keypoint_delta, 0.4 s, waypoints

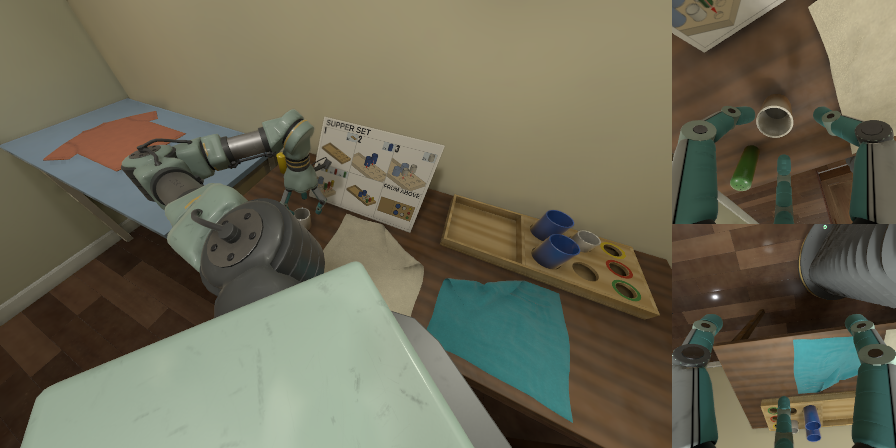R 432 320 -129, 0 100 0, -42 0 91, 142, tips 0 -82 147, 71 41 147, -71 41 147. L -95 496 488, 0 100 0, 92 0 -39, 75, tips 0 46 146, 39 -22 146, -39 -23 146. Base. Head 65 50. Camera 599, 0 77 64, 100 0 0

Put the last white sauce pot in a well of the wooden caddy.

R505502498500501501500500501 L505499499502500498494499501t500500500i500500500m500500500 B493507505
